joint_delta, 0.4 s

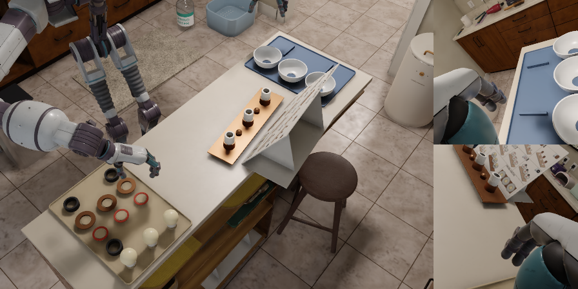R joints 94 59 -76 95 101 -56 -33, 740 -273 105, 0 1 -100, 48 88 1, 76, tips 21 10 153, 33 106 155, 9 106 154. L joints 116 120 -93 137 56 -76 67, 382 612 194, 1 0 -100, -70 -71 0, 119, tips 22 14 152, 34 -130 153, 9 -130 155. Torso joints 490. Camera 1557 -551 1267, -50 38 -78, 60 80 0

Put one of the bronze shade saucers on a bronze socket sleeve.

R476558520453571470371501t500500500i500500500m500500500 L500499501500500499500500t500500500i499501500m500500500
